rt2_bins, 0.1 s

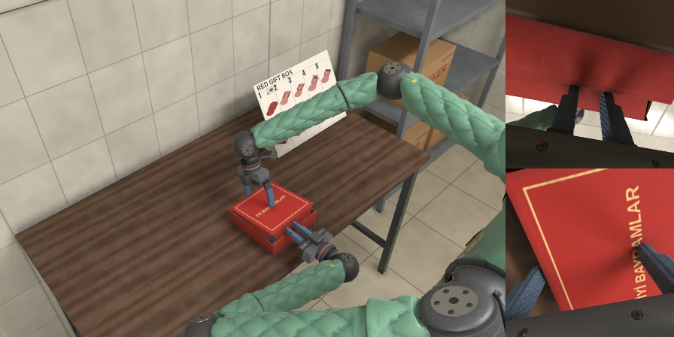R 809 -17 69, -32 2 -95, -95 4 32, 108. L 641 7 68, 100 -4 0, 4 100 0, 24. Base. Camera 62 788 1214, 51 -53 -68, -72 -69 0

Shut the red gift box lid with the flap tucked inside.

0 128 128 128 128 127 128 6 127 128 128 128 128 128 199 128 128 128
